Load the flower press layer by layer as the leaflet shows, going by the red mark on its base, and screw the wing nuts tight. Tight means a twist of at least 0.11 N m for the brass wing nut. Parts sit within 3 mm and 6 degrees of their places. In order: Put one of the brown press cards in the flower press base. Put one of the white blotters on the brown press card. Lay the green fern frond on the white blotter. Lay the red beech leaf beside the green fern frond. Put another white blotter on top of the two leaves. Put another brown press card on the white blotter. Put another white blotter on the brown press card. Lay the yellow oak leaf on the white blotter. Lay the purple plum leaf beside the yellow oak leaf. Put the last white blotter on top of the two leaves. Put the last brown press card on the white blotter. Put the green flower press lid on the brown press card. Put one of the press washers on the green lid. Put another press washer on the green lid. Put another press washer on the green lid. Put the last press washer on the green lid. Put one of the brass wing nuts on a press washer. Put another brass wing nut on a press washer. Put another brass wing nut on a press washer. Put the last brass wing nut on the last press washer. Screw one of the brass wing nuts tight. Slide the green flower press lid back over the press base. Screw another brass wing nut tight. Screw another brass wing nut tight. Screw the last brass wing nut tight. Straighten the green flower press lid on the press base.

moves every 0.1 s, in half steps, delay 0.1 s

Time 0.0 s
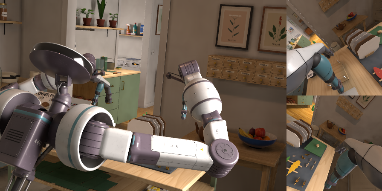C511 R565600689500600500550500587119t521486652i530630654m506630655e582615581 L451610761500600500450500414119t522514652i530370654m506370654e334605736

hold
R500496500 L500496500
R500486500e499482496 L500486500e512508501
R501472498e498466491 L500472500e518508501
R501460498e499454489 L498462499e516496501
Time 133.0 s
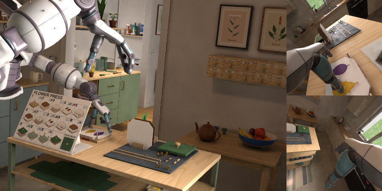C511 R473539575500600500595500533119t521486652i530630654m506630655e379545498 L450649787501600499406501534076t521508653i521378655m509446592e325561836

L528440481501466498500t500489500i500510500e515484500
L535442479499466496500t500489500i500508499
L536448477499464498500t500489500i500508499
L536448475501464498500t500489500i500509500
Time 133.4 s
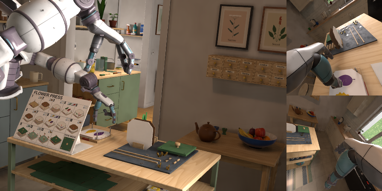C511 R473539575500600500595500533119t521486652i530630654m506630655e379544498 L458637782503600499400503508057t521495653i522389654m509446592e329559836

L536446475501464496500t500489500i500510500
L537448473501464496500t500489500i500511500
L539450474501464498500t500489500i500511500
L541450473501464498500t500490500i500511500e569484493
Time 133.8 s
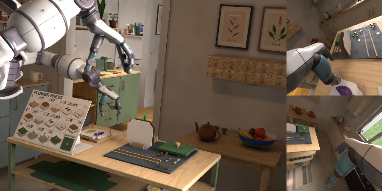C511 R472539575501600500595500533119t521486652i530630654m506630655e379544498 L465627778504600499401504484039t521483653i522401655m509446592e340557836

L542452471501464498500t500491500i501511500e576480489
L544454469501466498500t500491500i501511500
L545458467502466499500t500491500i501511500
L546462465502464499500t500491500i501511500
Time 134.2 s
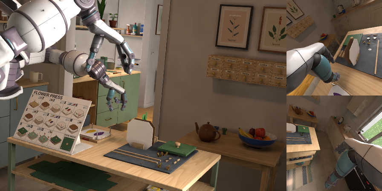C511 R473539575500600500595500533119t521486652i530630654m506630655e379544498 L476616771506600501411506456020t521471653i523416655m509446592e357554833

L549466467502464499500t500491500i501511500
L552470465502464499500t500490500i501510500
L552476463502464499500t500490500i501504500e603482455
L555480462502466499500t500497500e603482449
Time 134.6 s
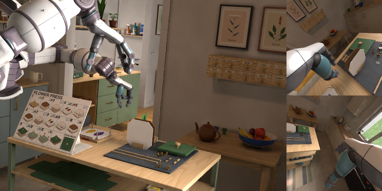C511 R473539575500600500595500533119t521486652i530630654m506630655e379544498 L487610764507600503426508433003t521460653i524426655m509446592e378551826

L557486461502466499500t500495498i501507498m500500499e600488444
L556496460502466501500t499500500i500501500m500499501e599496440
L556502460502464501500t500497500i500501500e596500435
L555518462504464501500t501493499i501505499m500500499e591510433
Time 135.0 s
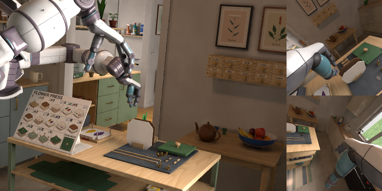C511 R473539575500600500595500533119t521486652i530630654m506630655e379544498 L499609756506600506447508416001t521458653i524428654m509445593e399550814

L551528467504466499500t501501501i500499501m499500500e582516433
L536546475502466499500t501500500i500499500e565526442
L523554484502468499500t501493498i501506498m500500498e552516451
L511556491502480499500t499500500i499499500m500500501e533500466
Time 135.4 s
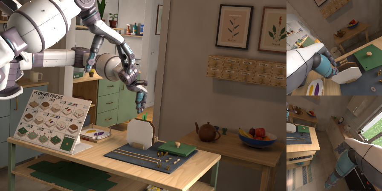C511 R473539575500600500595500533119t521486652i530630654m506630655e379544498 L507617752505599509467510406000t522455653i525429654m508446592e413554801

L503550497502492501500i499498501e515502484
L498528501
L498512501500500500500
hold
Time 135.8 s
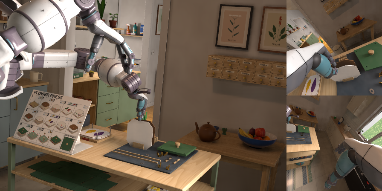C511 R472539575501600500595500533119t521486652i530630654m506630655e379544498 L507624751505599510470511405000t521456653i524428655m508446593e415555799

hold
hold
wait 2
L500514500
L501528498
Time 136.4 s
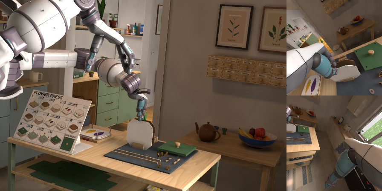C511 R472539575501600500595500533119t521486652i530630654m506630655e379544498 L507626751505599510470511405000t521456653i524428655m508446593e415555799

L501532498
L502524501
hold
hold
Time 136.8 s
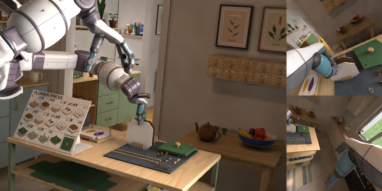C511 R473539575500600500595500533119t521486652i530630654m506630655e379544498 L507631751504599510470510405000t521456653i524428655m508446593e416558799

L498498499
hold
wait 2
Lt500497500i500503500
Lt500496500i501505500
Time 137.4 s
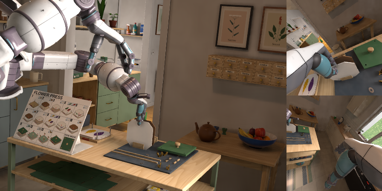C511 R473539575500600500595500533119t521486652i530630654m506630655e379544498 L507630751505599510470511405000t521456653i524428655m508446593e416558799

Lt500496500
Lt500496500i501505500
Lt500496500i500504500
Lt500500499i500501500
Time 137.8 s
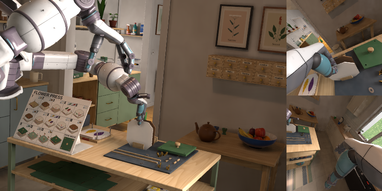C511 R473539575501600500595500533119t521486652i530630654m506630655e379544498 L507630751505599510470511405000t521452653i525432656m508446593e416558799

Lt501497499i501505498m500500498
Lt501494498i502508497m500501496
Lt501490497i501506497
Lt501489497i500504498m500500496
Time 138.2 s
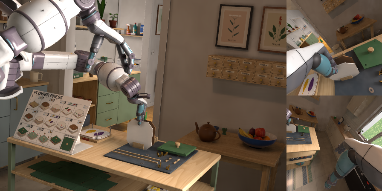C511 R473539575500600500595500533119t521486652i530630654m506630655e379544498 L507630751505599510470511405000t521454653i526437655m508446590e416558799

Li500503498m501500496
Lt501490497i501503498m501500496
Li501504498m500500496
hold
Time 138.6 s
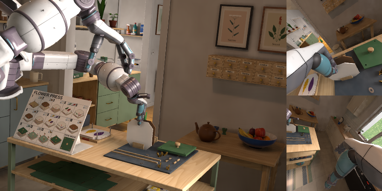C511 R473539575500600500595500533119t521486652i530630654m506630655e379544498 L507630751505599510470511405000t521454653i526437655m509446586e416558799

Lm500500496
L502484501
L502454501i500503498m500500496e499472502
L500424500e498448501
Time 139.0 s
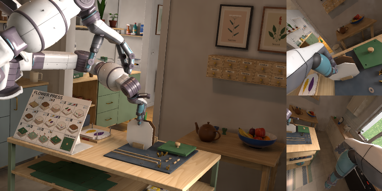C511 R473539575500600500595500533119t521486652i530630654m506630655e379545498 L507626751505599510470511405000t521454653i525437655m509446581e416556799

L499406498e496418499
L499394498i501503498m500498499e496396493
L499392498e493392490
L501392498e488390484
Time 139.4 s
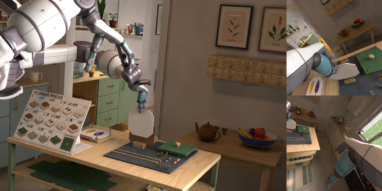C511 R472539575500600500595500533119t521486652i530630654m506630655e379545498 L507604751505599510470511405000t521454653i526437655m509444579e414536798

L500394500e484402485
L483406508e470408495
L450440521498500501500e452436521
L423464534495500503500e435472550
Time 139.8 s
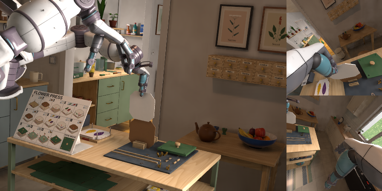C511 R473539575500600500595500533119t521486652i530630654m506630655e379544498 L504586752505599510470511405000t521454653i526437655m509444579e407517798

L408478542493500504500e426490562
L403494547490500507500e418500567
L406502550485500508500
L413506556483500508500
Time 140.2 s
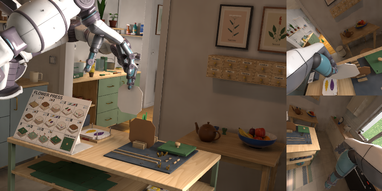C511 R472539575501600500595500533119t521486652i530630654m506630655e379545498 L482583761502600502470502405000t521454653i526437655m509444579e389517812

L419518564482502511500
L427532572480502513500t502490497i500503498e403540561
L437542579477502514500e403542555
L448550585475502514500e407544546
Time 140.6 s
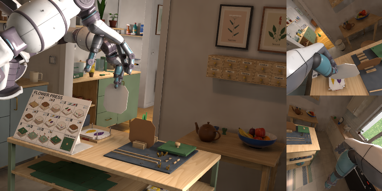C511 R472539575501600500595499533119t521486652i530630654m506630655e379544498 L465589775494599487469486406000t521454653i525437655m509444579e368525826

L456556587473502515500
L464560585470502516500
L472566579470502518500
L477568572470502518500
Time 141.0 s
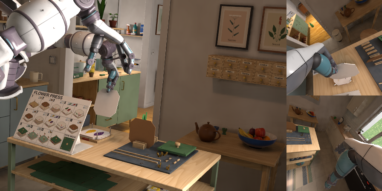C511 R472539575501600500595499533119t521486652i530630654m506630655e378544498 L456601792482592466470462413000t521454653i525437655m509444579e352536832

L478572562470502518500
L480574553470502518500
L484576541470502516500
L487576531470502516500
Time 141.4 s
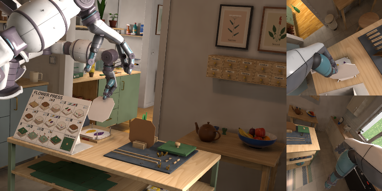C511 R473539575501600500595499533119t521486652i530630654m506630655e379544498 L452615802471580448475441423000t521454653i525437655m509444579e348545834

L489576522470502518500
L492574512472502519500
L494572507472502519500e540528493
L496566501479500515500
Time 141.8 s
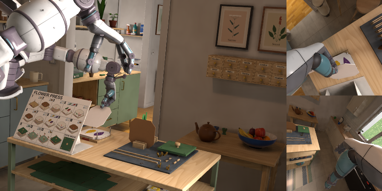C511 R473539575501600500595500533119t521486652i530630654m506630655e379544498 L449632806459559430485420442000t521454653i525437655m509444579e354552833

L497556497490500505500
L497538497
L497516497t503489496i501502498
hold
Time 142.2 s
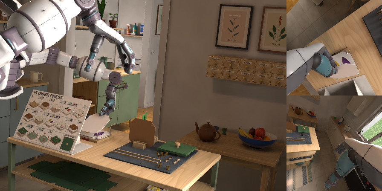C511 R473539575501600500595500533119t521486652i530630654m506630655e379544498 L448640805457554428487417446000t521453653i525436655m509444579e357556833

hold
Lt502492498i501507498
hold
hold
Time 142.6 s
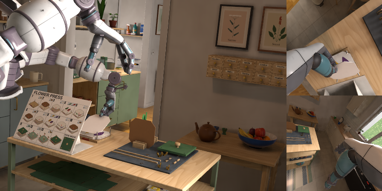C511 R473539575500600500595500533119t521486652i530630654m506630655e379544498 L448641805458555428486417445000t522450652i525433655m509444579e357556833

L500500500
hold
hold
hold
L499510496501500502500
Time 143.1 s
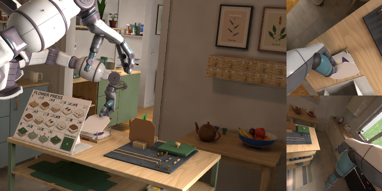C511 R473539575500600500595500533119t521486652i530630654m506630655e379544498 L448641805458555428486417445000t522450652i525433655m509444579e357556833

L497518491503502505500
L498520493
L499516498
L498510499
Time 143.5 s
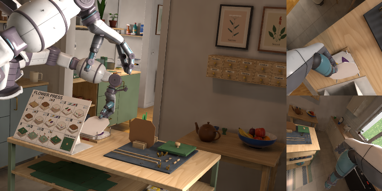C511 R473539575500600500595500533119t521486652i530630654m506630655e379544498 L448644804456555429488418444000t522450652i525433655m509444579e358557833

hold
L500500500
hold
L500500500499500502500t502495498i501506497
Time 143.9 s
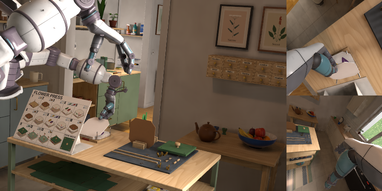C511 R472539575501600500595500533119t521486652i530630654m506630655e379544498 L447645804456555429488418444000t522450652i525433655m509444579e358557833

L502502501t500498499i500502499
L501506502500500500500t500501500i500499500
L501508502506500495500
L501512504512500493500t500501500i500499500
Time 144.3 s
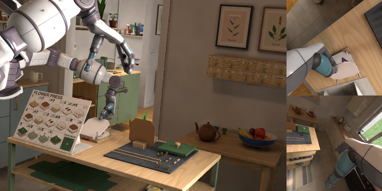C511 R473539575500600500595500533119t521486652i530630654m506630655e379544498 L448646804456555429488418444000t521451652i525432655m509444579e358557833

L503520505520500489500t500501500i500499500
L503530505523500486500t501503500i500497500e486492504
L503534503523500486500t501508500i499492499m500501504
L505532504520500487500t500509500i498491499m500500507
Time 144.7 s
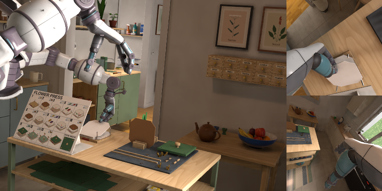C511 R472539575500600500595500533119t521486652i530630654m506630655e379545498 L448651805461568438482428433000t522454653i525430655m509444579e356556833

L507522510513500491500t499507501i498494500m500500507
L508512515507500496500t499503501m500503506
L509510517m500502505
L509508517m500501505
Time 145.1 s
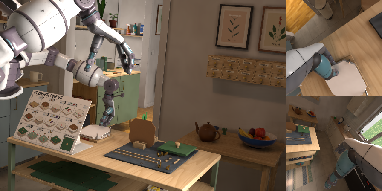C511 R472539575501600500595500533119t521486652i530630654m506630655e379545498 L450656808464575444478435427007t521462653i523422655m509446588e356557833

L513500520
L514490523m500499503
L510490515
L503496505
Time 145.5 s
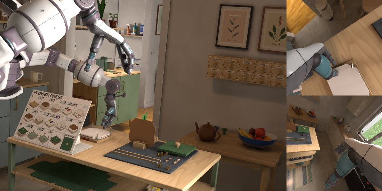C511 R473539575501600500595500533119t521486652i530630654m506630655e379545498 L453655813464575444478435427007t521461654i523423655m509446592e358557833

hold
hold
L529476471510498493500t500497500i500503500
L557454442519498485500t500498500i500502500e532472491
L570444425524500482500t501492498i501508498m500500499e546464484
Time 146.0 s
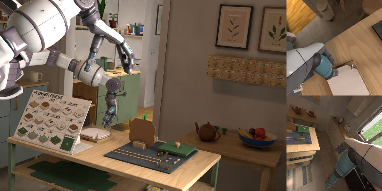C511 R472539575501600500595500533119t521486652i530630654m506630655e379545498 L457652809468579448477440424005t521460654i524424655m509446593e361554832

L568446424525498485500t500498500i500502500m500500501
L568448426525498485500t500496499i500504499m499500500
L567450428523498484500t500492498i501508498m500500497
L565448429523498484500t500501500i500500501m500499500e570466468
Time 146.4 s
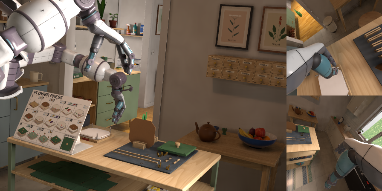C511 R473539574500600500595500533119t521486652i530630654m506630655e379544498 L473641794478591464471458414000t522456653i524428655m508446593e373549827

L565448429525498485500t500499500i500502500m501500500
L566448426525498485500t500504501i499495501m500500502
L568448424525498486500t500502501e582468449
L568448426525498486500e584464441
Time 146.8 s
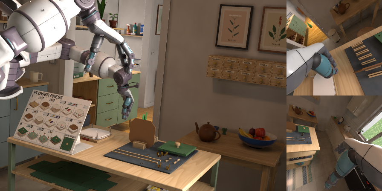C511 R473539575500600500595500533119t521486652i530630654m506630655e379544498 L487630780490598481469479407000t522455653i524430654m509446592e390541818

L565452427525498486500e581470438
L562458433525500486500e577474435
L558464438522500488500e571476435
L552480444520498489500e564484438
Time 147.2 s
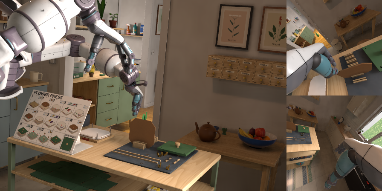C511 R473539575500600500595500533119t521486652i530630654m506630655e379544498 L502620766499600499469499405000t521456653i524428655m508446593e407535805

L541500452517498491500e556498444
L526522470e535510465
L510536488503500497500
L501528502
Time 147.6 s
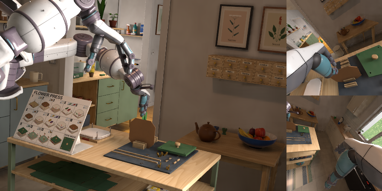C511 R473539574500600500595500533119t521486652i530630654m506630655e379544498 L510623757504599509471510405000t521456653i524428655m508446593e416537796

hold
hold
L499500498
hold
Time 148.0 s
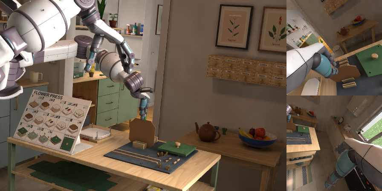C511 R472539575501600500595500533119t521486652i530630654m506630655e379544498 L510624758505599509471510405000t521456653i524428655m508446593e416537797

hold
hold
hold
hold
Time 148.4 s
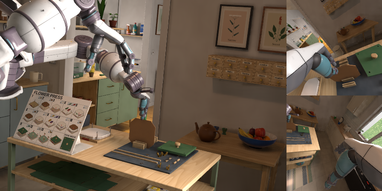C511 R473539575500600500595500533119t521486652i530630654m506630655e379544498 L510624758505599509470510405000t521456653i524428655m508446593e416537797

hold
L500516500
L501532502499502502500
L501536502
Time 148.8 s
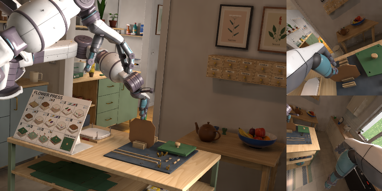C511 R472539575501600500595500533119t521486652i530630654m506630655e379544498 L510626758505599509470510405000t521456653i524428655m508446593e416539797

L502524501
L500512500
hold
hold
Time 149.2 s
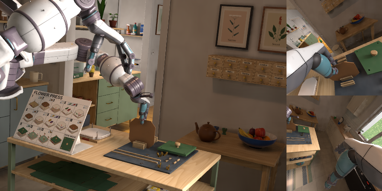C511 R473539575500600500595500533119t521486652i530630654m506630655e379544498 L510631758504600509470510405000t521456653i524428655m508446593e417541797

hold
Lt500498500i500501500
Lt500495500i500504500
Lt500495500
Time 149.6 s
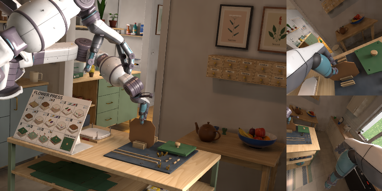C511 R473539575500600500595500533119t521486652i530630654m506630655e379544498 L510631758504600509470510405000t521455653i524428655m508446593e417541797

Lt500495500i501504500
Lt500496500i501504500
Lt500498499i500502499
Lt501495498i501505498m500500498
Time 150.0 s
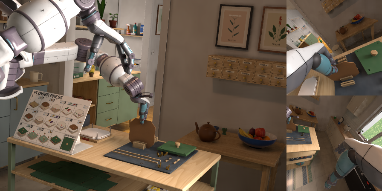C511 R472539575501600500595500533119t521486652i530630654m506630655e379544498 L510631758504600509470510405000t521452654i525431655m508446593e417541797

L500502500t501492497i501508497m500501496
Lt501491497
L500496500i501508497m500500496
L500468500m500500496e496476499
